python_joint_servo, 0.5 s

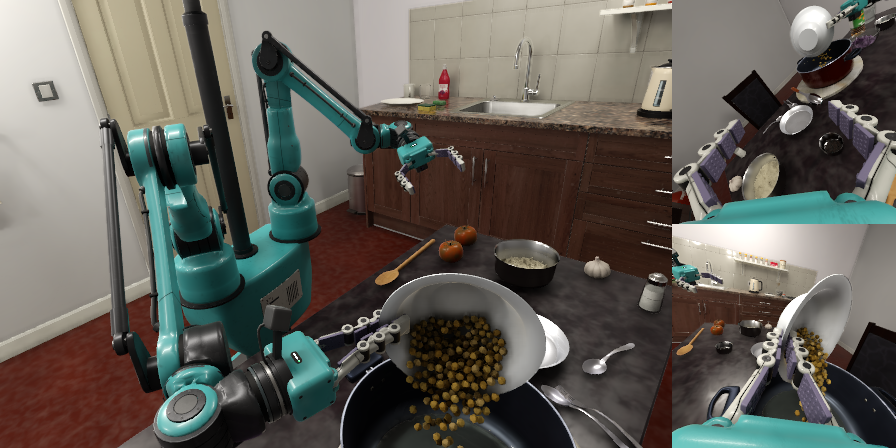R joints 39 46 127 92 102 93, 625 -337 1014, 45 89 3, 89 -44 -6, 6. L joints 27 1 133 77 74 74, 513 153 1036, 67 -71 -21, -73 -60 -33, 116. Torso joints 14. Camera 804 -706 1354, -51 75 -42, 84 53 -8
right.servo_j([0.680, 0.804, 2.218, 1.602, 1.788, 1.630])
right.gripper.move(0.006)
left.servo_j([0.471, 0.018, 2.320, 1.350, 1.285, 1.286])
left.gripper.move(0.116)
torso.move(0.014)

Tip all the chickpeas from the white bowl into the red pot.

right.servo_j([0.697, 0.927, 2.288, 1.815, 1.775, 1.860])
right.gripper.move(0.000)
